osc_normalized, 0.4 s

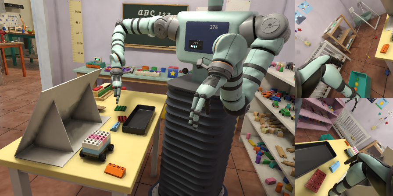R 293 -326 122, 0 0 -100, 76 64 0, 53, tips 13 -5 105, 13 85 105, 5 37 62. L 470 172 244, 0 0 -100, -100 0 0, 81, tips 13 10 103, 18 -89 104, 3 -90 105. Base. Camera 938 341 457, -75 -57 -33, -61 79 5

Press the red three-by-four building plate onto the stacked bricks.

[-0.075, 0.014, -0.379, -0.008, -0.011, 0.213, -0.32, 0.000, 0.000, 0.000, 0.000, 0.000, 0.000, 0.000, 0.000, 0.000, 0.000, 0.000, 0.000, 0.000, 0.000, 0.000, -1.00, 0.000, 0.000, 0.000, 0.000, 0.000, 0.000, 0.000, 0.000, 0.000, 0.000, 0.000, 0.000]
